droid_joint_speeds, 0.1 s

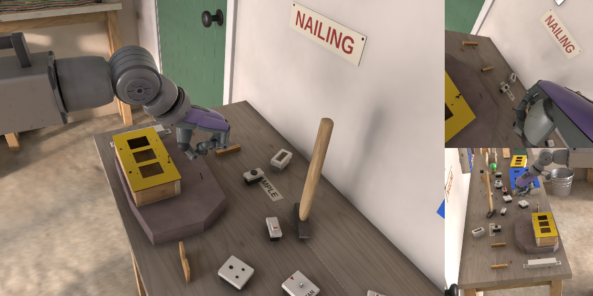R joints 8 92 124 6 -54 -25, 765 -71 164, 5 -15 -99, 98 21 2, 0, tips 18 42 102, 20 52 102, 7 35 80, -8 30 73, -18 31 65. Torso joints 663. Base. Camera 543 -547 601, 37 69 -62, 89 -45 3

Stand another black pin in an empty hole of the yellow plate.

[-0.18, -0.05, -0.062, -0.61, 0.29, 0.02, 1.00, 0.000, 0.000, 0.000, 0.000, 0.000, 0.000, 0.000, 0.000, 0.000, 0.000, 0.000, 0.000, 0.000, 0.000, 0.000, 0.000, 0.000, 0.000, 0.00]
